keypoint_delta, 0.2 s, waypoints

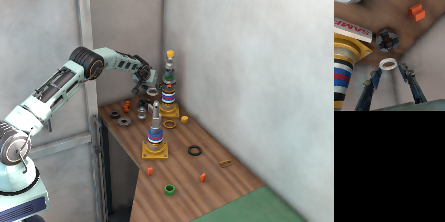R -30 1028 1649, 21 77 61, -95 1 31, 57. Base. Camera 1092, 2 57 82, 100 -4 0

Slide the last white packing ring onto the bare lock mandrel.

R474467466488502504509501496 B500500500
